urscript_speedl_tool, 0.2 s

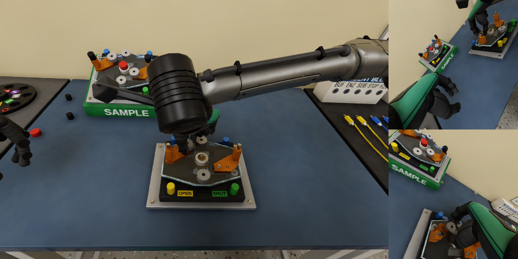R 1 300 275, 1 100 3, 25 -3 97, 21, tips 15 29 124, 24 65 125, 7 65 125, -10 43 56, -22 41 51. L -287 270 183, 0 100 0, -41 0 -91, 21, tips 15 -28 125, 24 -65 126, 6 -64 126, -10 -40 66, -22 -39 60. Base. Head -16 32. Camera 379, 4 69 73, 100 -6 0

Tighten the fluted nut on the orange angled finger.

speedl(in_tool([-0.002, 0.002, 0.003, 0.01, 0.05, -1.64]), a=5) # right
rq_move(194) # right
set_thumb([-0.001, -0.005, 0.001]) # right
set_index([0.000, 0.009, 0.000]) # right
set_middle([0.000, 0.008, 0.001]) # right
set_ring([0.000, 0.000, 0.000]) # right
set_little([0.000, 0.000, 0.000]) # right
speedl(in_tool([0.000, 0.000, 0.000, 0.00, 0.00, 0.00]), a=5) # left
rq_move(198) # left
set_thumb([0.000, 0.000, 0.000]) # left
set_index([0.000, 0.000, 0.000]) # left
set_middle([0.000, 0.000, 0.000]) # left
set_ring([0.000, 0.000, 0.000]) # left
set_little([0.000, 0.000, 0.000]) # left
set_base([0.000, 0.000, 0.00])
set_head([0.00, 0.00])
